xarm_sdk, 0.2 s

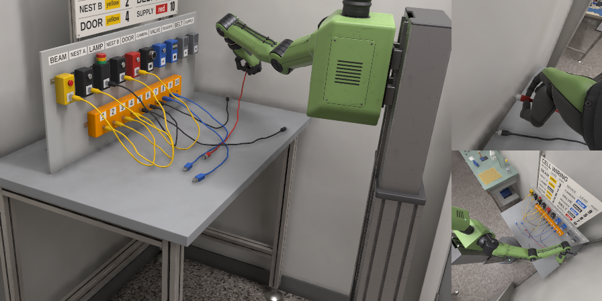R 423 -675 130, 21 -41 -89, -98 -4 -22, 1, tips 18 35 106, 20 58 108, 6 45 62, -10 43 55. Base. Camera 42 1294 676, 20 -89 -40, -97 -24 6
arm.set_servo_cartesian([423.2, -675.1, 130.4, -166.1, -23.8, -93.6])
arm.set_gripper_position(13)
arm.move_thumb(17.9, 35.1, 105.5)
arm.move_index(19.7, 58.1, 107.6)
arm.move_middle(6.4, 44.9, 62.3)
arm.move_ring(-10.1, 43.2, 55.1)
base.move(0.0, 0.0, 0.0)

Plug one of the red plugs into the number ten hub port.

arm.set_servo_cartesian([458.4, -652.5, 142.0, -165.6, -25.2, -79.8])
arm.set_gripper_position(0)
arm.move_thumb(19.4, 45.6, 100.1)
arm.move_index(20.2, 48.1, 102.0)
arm.move_middle(6.5, 44.2, 62.9)
arm.move_ring(-10.1, 42.5, 55.2)
